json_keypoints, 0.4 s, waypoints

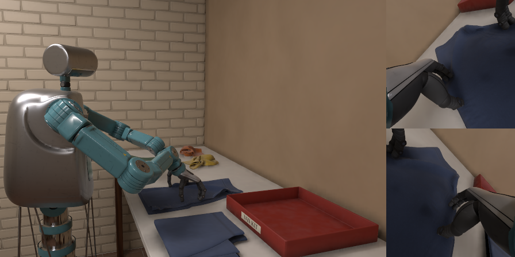R 549 -115 25, 0 0 -100, 100 -2 0, 62, tips 15 9 125, 21 85 125, 4 86 125. L 553 91 25, 0 0 -100, -100 2 0, 62, tips 15 -9 124, 21 -85 125, 4 -86 125. Base. Camera 99 -1383 520, 34 93 -14, 94 -34 1
{"right": {"points": [549.1, -114.4, 145.2, 507.9, -114.0, 25.3, 589.7, -115.9, 25.1], "thumb": [15.3, 8.6, 124.7], "index": [21.0, 85.2, 125.3], "middle": [4.1, 85.6, 125.2]}, "left": {"points": [552.3, 90.6, 145.1, 512.0, 91.7, 24.9, 593.6, 90.1, 25.2], "thumb": [15.1, -8.8, 124.5], "index": [21.3, -85.3, 125.3], "middle": [4.1, -85.6, 125.0]}, "base": [0.0, 0.0, 0.000]}

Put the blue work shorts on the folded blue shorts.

{"right": {"points": [549.1, -114.4, 137.9, 507.8, -113.9, 18.0, 589.8, -115.9, 17.9], "thumb": [15.3, 8.2, 124.7], "index": [21.0, 84.9, 125.3], "middle": [4.1, 86.1, 125.2]}, "left": {"points": [551.9, 89.9, 137.6, 511.6, 91.1, 17.5, 593.1, 89.4, 17.8], "thumb": [15.3, -8.5, 124.5], "index": [21.2, -84.9, 125.3], "middle": [4.1, -85.7, 125.0]}, "base": [-0.1, -0.1, 0.000]}
